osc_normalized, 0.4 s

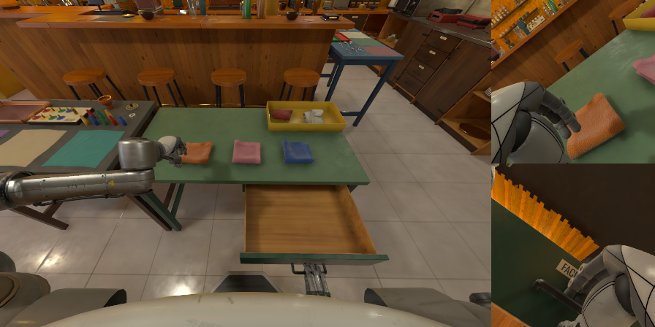R 216 -232 682, 96 0 -29, 29 0 96, 27, tips 15 29 134, 25 72 136, 6 71 135, -11 72 131. L 560 253 933, 18 -1 -98, -98 1 -18, 42, tips 14 -22 134, 25 -79 135, 7 -80 135, -11 -80 131. Base. Head 0 50. Camera 129 0 1415, 64 0 -77, 0 -100 0

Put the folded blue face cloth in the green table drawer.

[-0.032, -0.008, 0.013, 0.000, 0.000, 0.000, 0.47, 0.000, 0.000, 0.000, 0.001, -0.003, -0.008, 0.000, 0.000, 0.000, 0.000, 0.000, 0.000, 0.000, 0.000, 0.000, 0.000, 0.000, 0.000, 0.19, 0.000, 0.000, 0.000, 0.000, 0.000, 0.000, 0.000, 0.000, 0.000, 0.000, 0.000, 0.000, 0.000, 0.000, 0.000, 0.000, 0.000]
